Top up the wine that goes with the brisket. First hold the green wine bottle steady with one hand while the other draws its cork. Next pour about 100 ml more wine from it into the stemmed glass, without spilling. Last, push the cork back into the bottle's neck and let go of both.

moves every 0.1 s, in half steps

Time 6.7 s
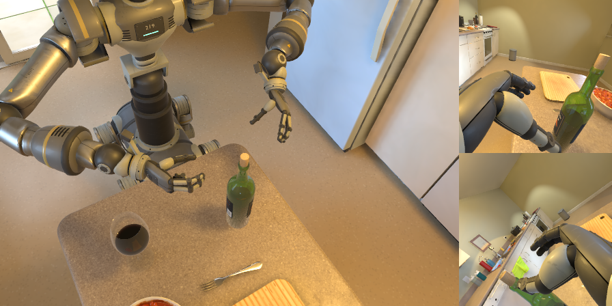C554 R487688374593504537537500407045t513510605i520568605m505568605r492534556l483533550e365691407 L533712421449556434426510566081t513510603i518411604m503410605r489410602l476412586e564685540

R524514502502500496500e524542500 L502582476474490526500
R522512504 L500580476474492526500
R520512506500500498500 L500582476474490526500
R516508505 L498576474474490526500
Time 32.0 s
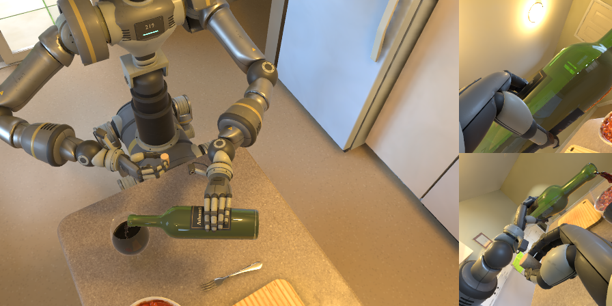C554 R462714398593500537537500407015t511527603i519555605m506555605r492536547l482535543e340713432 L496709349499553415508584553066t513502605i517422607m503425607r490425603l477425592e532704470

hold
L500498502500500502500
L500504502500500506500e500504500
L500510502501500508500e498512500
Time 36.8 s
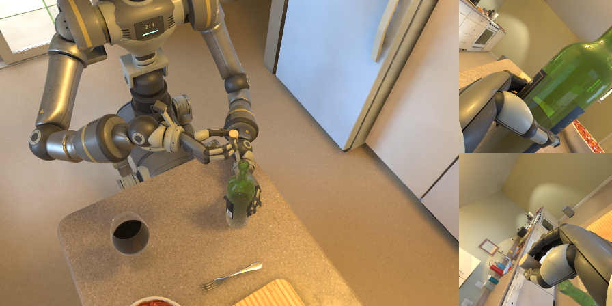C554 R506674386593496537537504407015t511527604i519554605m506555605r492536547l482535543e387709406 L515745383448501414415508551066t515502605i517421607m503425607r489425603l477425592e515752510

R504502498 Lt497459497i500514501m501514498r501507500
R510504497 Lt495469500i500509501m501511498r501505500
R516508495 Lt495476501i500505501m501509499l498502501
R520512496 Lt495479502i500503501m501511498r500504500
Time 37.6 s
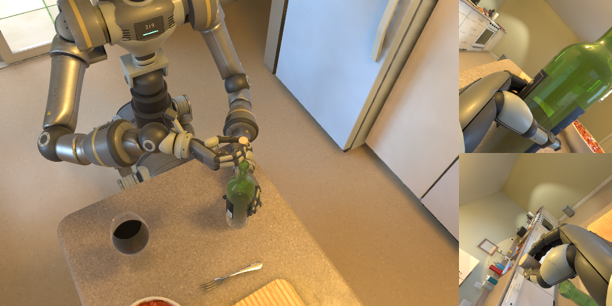C554 R512677384593496537537504407015t511527604i519554605m506555605r492536547l482535543e392710406 L515745383448501414415508551072t514505605i518417606m503424607r489424603l477425592e515752510

R510506499 Lt494485502l499500500
Li500503501
Lt494486502m501507499r501501500
hold
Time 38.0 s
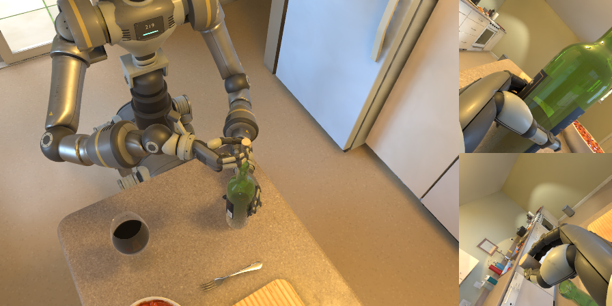C554 R513679384593496537537504407015t511527604i519554605m506555605r492536547l482535543e394711407 L515745383449501414415508551073t514506605i518416606m503424607r489424603l477425592e515752510

hold
hold
Ll500501500
R500500498
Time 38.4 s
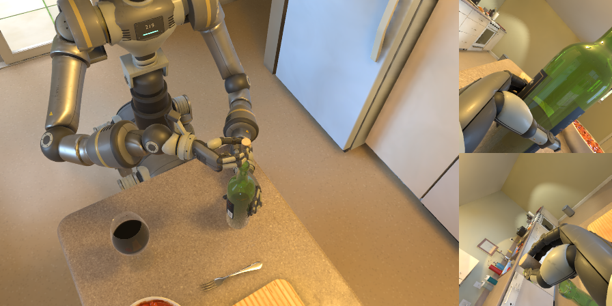C554 R513679384593496537537504407015t511527604i519554605m506555605r492536547l482535543e394711407 L515745383449501414415507551073t514506605i518416606m503424607r490423603l477425592e516752510

hold
hold
hold
R500514498502500500500
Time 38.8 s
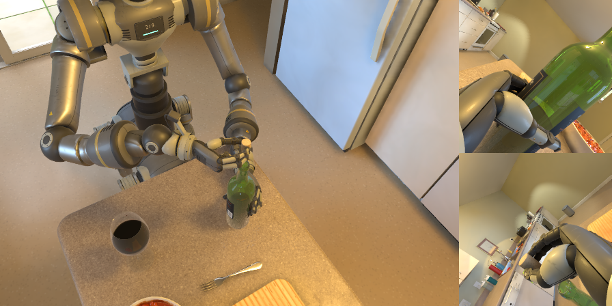C554 R513679384593496537537504407015t511527604i519554605m506555605r492536547l482535543e394711406 L515745383449501414415508551073t514506605i518416606m503424607r490424603l478425592e516752510

R500528498
R500534498502500502500
R500532498
R500528498
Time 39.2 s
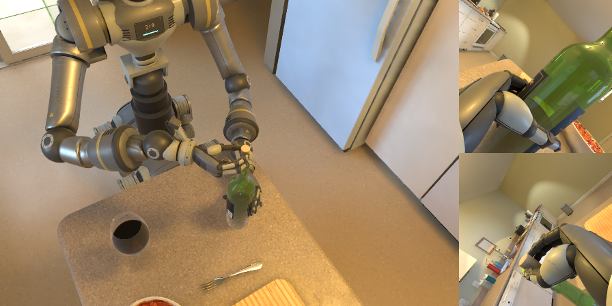C554 R513685383593497537537505407015t511527604i519554605m506555605r492536547l482535543e393713408 L515745383449501414415508551073t514506605i518416606m503424607r490424603l478425592e516752510

R500524498
R500518500502500500500
R500514500
R502510500
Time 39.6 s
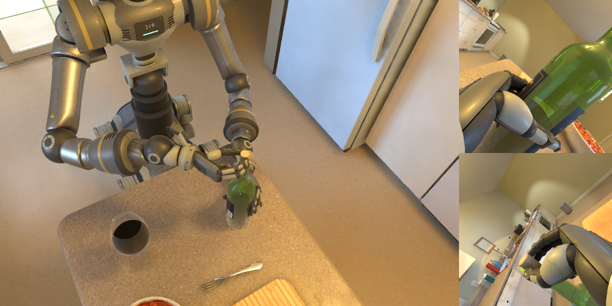C554 R513689383593496537537506407015t511527604i519554605m506555605r492536547l482535543e392715409 L515745383449501414415508551073t514506605i518416606m503424607r490424603l478425592e516752510

R502510500
R500508500
hold
R500500500
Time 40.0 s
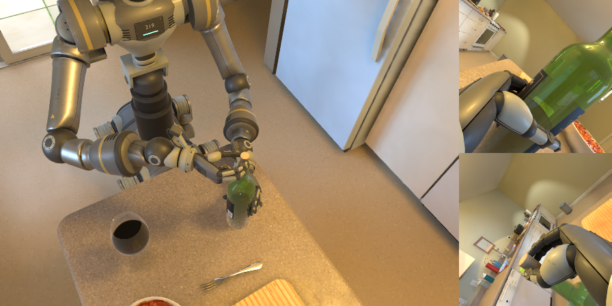C554 R513691383593496537537506407015t511527604i519554605m506555605r492536547l482535543e392716409 L515745383449501414415508551073t514506605i518416606m503424607r490424603l477425592e516752510

hold
Rt502511497i499495499m499494498
R500502500t501504499i500498500m500498499
R500506500t500499500i500501500m500501500
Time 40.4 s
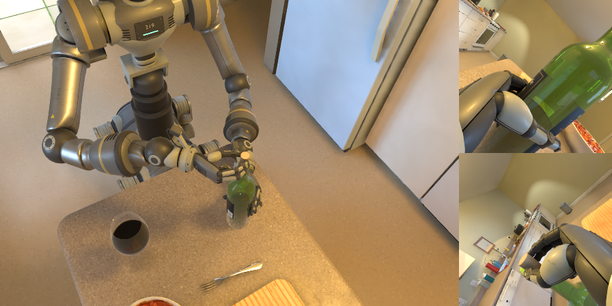C554 R513691383593496537537506407016t511526604i519555605m506555605r492536547l482535543e392716409 L515745383449501414415508551073t514506605i518416606m503424607r490423603l477425592e516752510

hold
Rt500499500m500501500
Ri500501500m500501500
R500498500t500497500i500503500m500503500
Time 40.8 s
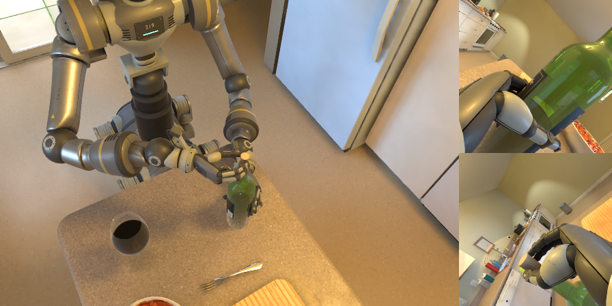C554 R513691383593496537537506407019t511524604i519556605m506557606r492536547l482535543e392716409 L515745383449501414415507551073t514506605i518416606m503424607r490423603l477425592e516752510

R500486500t501493500i500507500m500506500r500499502l500500501
R500472502t501492500i500507500m500506500l501498503
R499464508498500500500m499504500r500498505l500498504
R497464516494500500500t501496501m499502500r500499504l500499502
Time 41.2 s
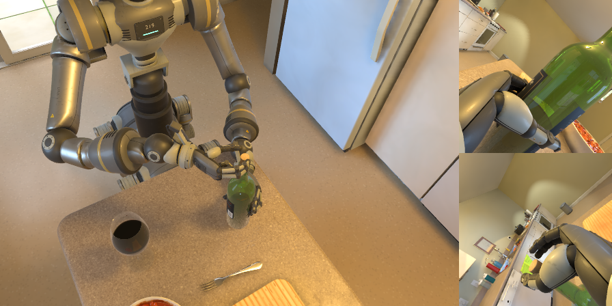C554 R513687384593497537537506407033t512517604i520563605m506563606r492535550l482533546e393715408 L515745383449501414415507551073t514506605i518416606m503424607r490423603l477425592e516752510

R494476526492500501500r500499502l500500501
R492494529490500501500r500500502l500500501
R494508520
R500516506
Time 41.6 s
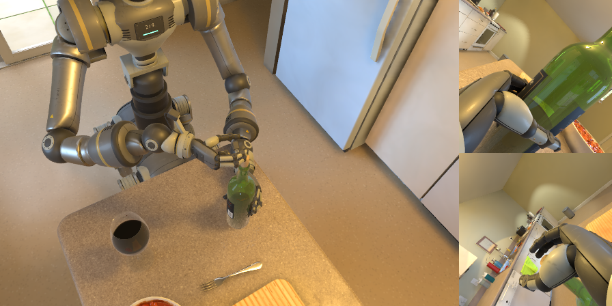C554 R512684389593499537537500407036t512515605i520564605m505564606r492534553l482533547e392716409 L515745383449501414414507551073t514506605i518416606m503424607r490423603l477425592e516752510

R502518500r500500502l501500501
R500518500l501500501
R500518498l500500501
R502522498r500500501l500500502
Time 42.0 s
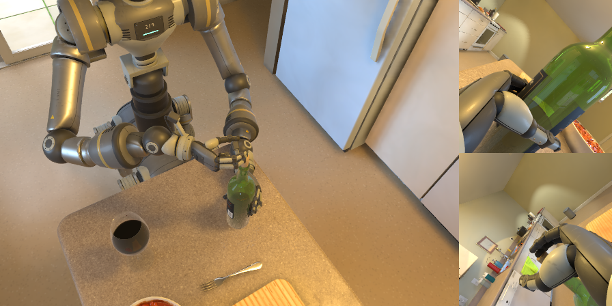C554 R512686389593498537537499407037t512515605i520564605m507564606r492534555l482533548e392718410 L515745383449501414414508551073t514506605i518416606m503424607r490423603l477425592e516752510

R502524496
R502524496m498499499
Rm496499499 Lt493486502r499502500l501500500
R502522494 L500508498
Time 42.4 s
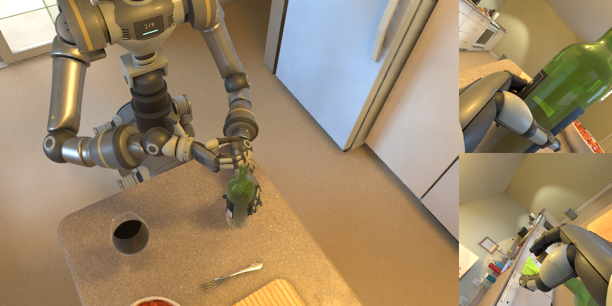C554 R512687390593498537537498407037t512515605i520564605m509564605r492534555l482533550e392719410 L515745384449501414415507551073t514506605i518416606m503424607r490423603l477425592e515752510

Rm495498500
Rm494498500
hold
R503526492
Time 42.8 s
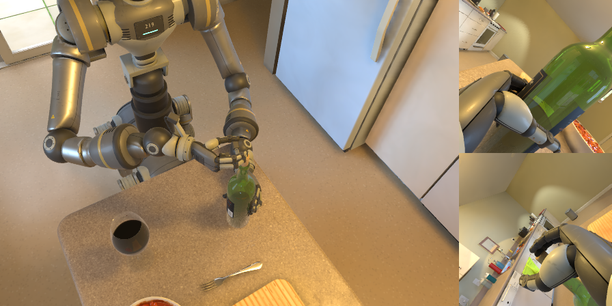C554 R512687390593498537537497407037t512515605i520564605m508565606r492534555l482533550e392719410 L515745384449501414414507551075t513507604i518416606m503424607r489423603l478424591e516752511

R503530492m495497499 Lt494486502l499501501
R503534492
R503536490m494497499
R503536490505502508500m494496498
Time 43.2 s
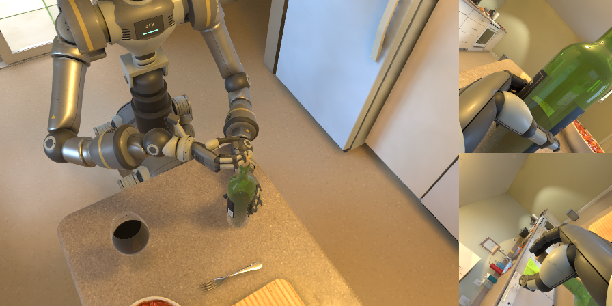C554 R512687390593497538537496407037t512515605i520564605m508565606r492534555l482533550e392719411 L515745384449501414414507551073t513506605i518416606m503424607r489423603l477424591e516752511

hold
Rm493495498
Rm493494498
L502500496
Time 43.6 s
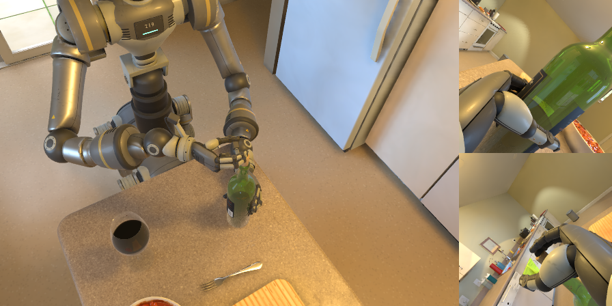C554 R512687390593497537537496407037t512515605i520564605m508564605r492534555l482533550e392719411 L515745384449501414414507551073t513506605i518416606m503424607r489423603l477424591e516752511

Rm493495498
L502502494500500500500t496487502r501502500
Rm492495498
L500500496500500500500
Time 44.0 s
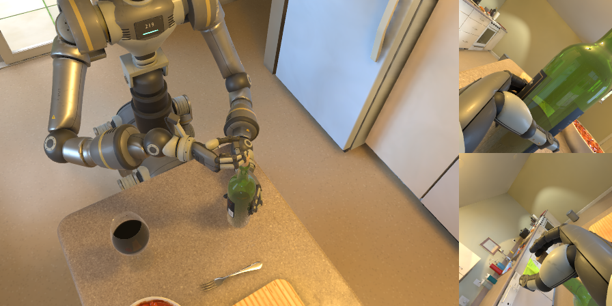C554 R512687390593497537537496407037t512515605i520564605m507564605r492534555l482533550e392719411 L516745384449501414414507551073t512506605i517416606m503424607r489423603l477424591e516752511

Rm492494498
hold
hold
R501536490 Lt498488502
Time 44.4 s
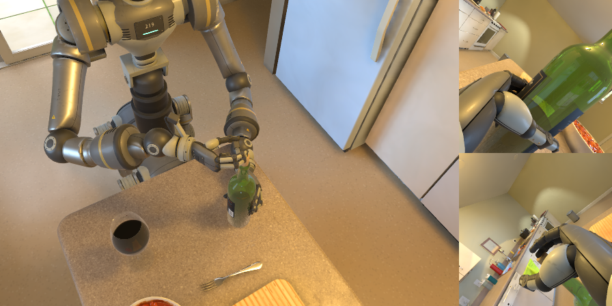C554 R512687390593497537537495407036t512515605i520564605m505564605r492534555l482533550e392719411 L516745384449501414414506551073t511506605i517416606m503424607r489423603l477424591e517752511

R501528492 L500504496t499494501i500502500m500504499r500501500l500501500
R501518492 Lt500501500i500499500m500500501r500499500l500499500
R500504494 L498506496m500499500
R498492494m495496499 L494508496500500498500
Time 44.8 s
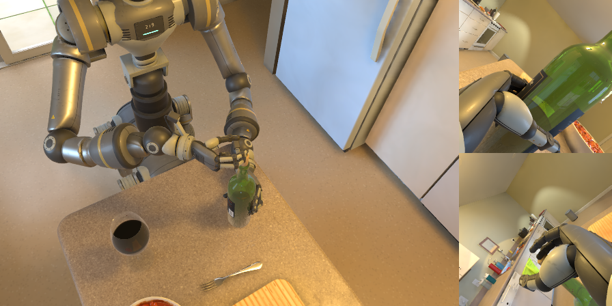C554 R512685389593498537537497407035t512515605i520564605m502561604r492534555l482533550e392718410 L516745384449501414414507551077t512509604i517415606m503423607r489422603l477423591e516752511

R491480493 L494506496t499499500i500499500m500499500r500499500l500499500
R481470492m498499500 L496502498t499500500m500498500r500498500l500499499
R469466489m501502501 Lt499502499m500495500r500496500l500496498
R459472485m505504501 L498500500m500496500r500496500
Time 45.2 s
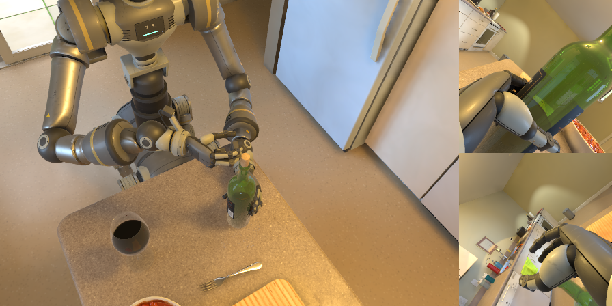C554 R508680388593500537537500407034t512515605i520564605m499559604r492534555l482533550e389714408 L515745383449501414414507551080t511509604i517413605m503420607r489420603l477422591e516752511

R449478480m505504501
R448482478 L502502502l499495498
R449486480m503502500 L509502515i500501500l499496498
R453488482m502501500 L518504530l499498499
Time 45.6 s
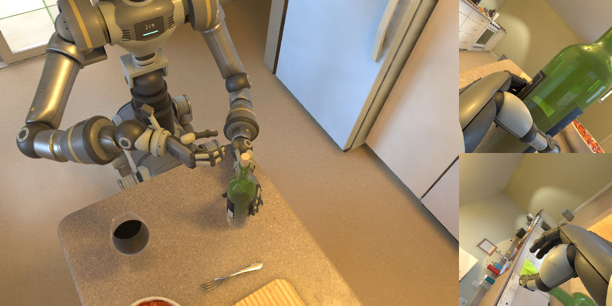C554 R498675384593499536536500407036t512515605i520564605m504563605r492534555l482533550e378707407 L515745384449501414414507551081t511510603i517414605m503417607r489417603l477420590e517752512

R461490485 L528504546m500499500r500498500
R469492485 L534500557t501500500i500498499m500495499r500494500l500498499
R477494490 L539494565i500497499m501493498r500494499l500496498
R483498493 L541490569r500495499l500494497
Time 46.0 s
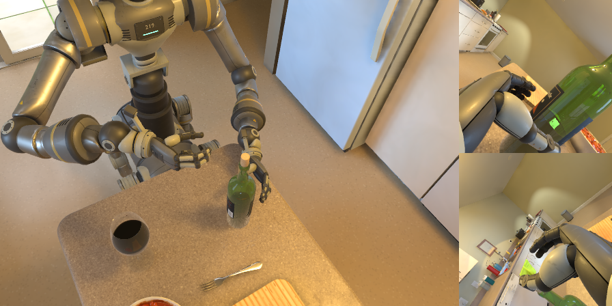C554 R490673380593499537537500407036t512515605i520564605m505564605r492534555l482533550e371703408 L523744396449501414414507551081t512510603i517413605m503413606r489412603l476417588e522751523

R490500495 L539486565
L534484555i500499500m500499500
L525486540
L518490530
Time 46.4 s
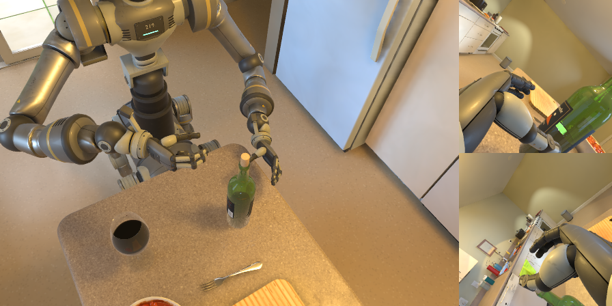C554 R489673380593500537537500407036t512515605i520564605m505564605r492534555l482533550e369702408 L530741408449501414414507551081t512510603i517411604m503410605r489410602l476412586e529747535

L509496515
hold
hold
hold
